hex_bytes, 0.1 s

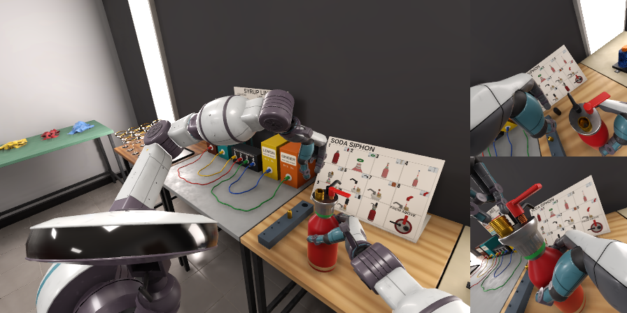R 215 588 626, -57 50 65, 75 0 66, 85, tips 22 5 153, 30 109 154, 6 111 154. L 196 409 696, 2 100 1, -80 2 -60, 14, tips 21 -34 153, 23 -83 155, 9 -55 93. Base. Camera 1577, -5 43 90, 99 11 0

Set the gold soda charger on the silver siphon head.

80080080080080080068880080080080080080080080080073B7BE8DB800800800E17800800800800800800800800800800800800
